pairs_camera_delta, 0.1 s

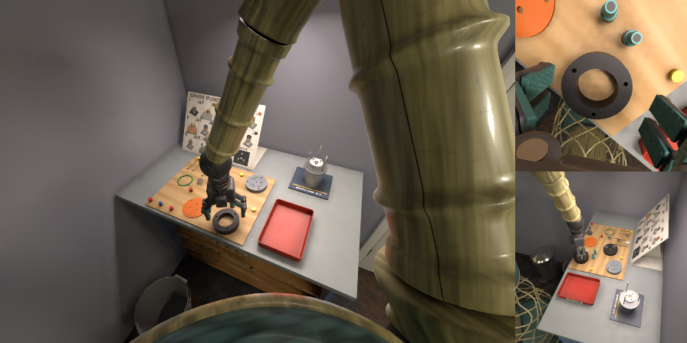R -110 143 684, 1 73 69, 100 -7 6, 106. Base. Head -13 43. Camera 1521, 0 -73 -68

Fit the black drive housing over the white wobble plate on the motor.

position x=-7 y=+6 z=-1 rotation rx=-0.1 ry=-0.3 rz=+0.2 | base forward=+0 left=+0 turn_left=+0.0
